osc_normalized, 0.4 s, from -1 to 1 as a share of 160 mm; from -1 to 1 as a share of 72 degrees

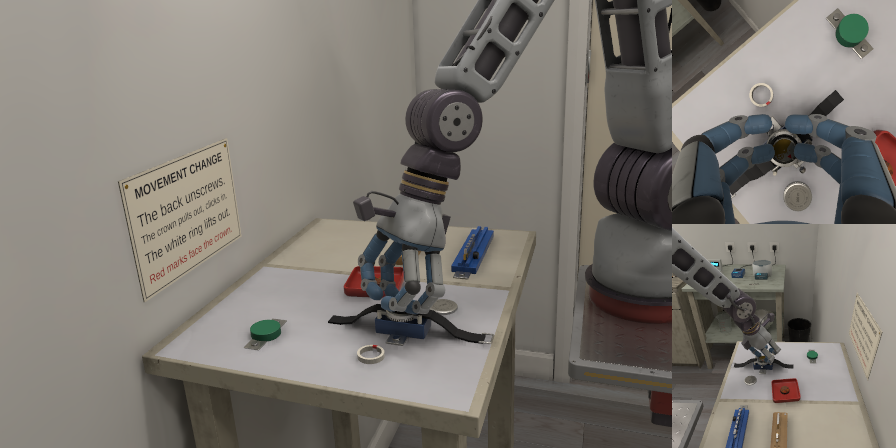R 633 329 41, 24 29 -93, 77 -63 0, 12, tips 19 -19 129, 18 9 127, -18 18 131, -18 -19 131. Camera 388 1004 417, 39 -86 -33, -92 -39 -9

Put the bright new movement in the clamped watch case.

[0.002, 0.002, -0.007, 0.000, 0.000, 0.000, 0.75, 0.000, -0.009, 0.003, 0.000, 0.025, 0.006, 0.000, 0.025, 0.005, 0.000, -0.025, 0.006]
